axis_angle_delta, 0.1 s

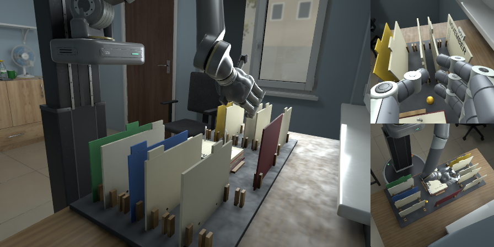R 568 214 195, 10 83 -55, 98 -18 -10, 10, tips 0 -18 176, 30 15 178, 0 16 178, -30 16 178. Base. Camera 827 -574 342, -52 81 -27, 84 55 4

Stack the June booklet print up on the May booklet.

position: 1.7 1.8 -0.9; rotation: -0.54 -0.60 0.59 8.4; gripper: 1.1; thumb: 0.0 0.0 0.0; index: 0.0 0.0 0.0; middle: 0.0 -0.1 0.0; ring: 0.0 0.0 0.0
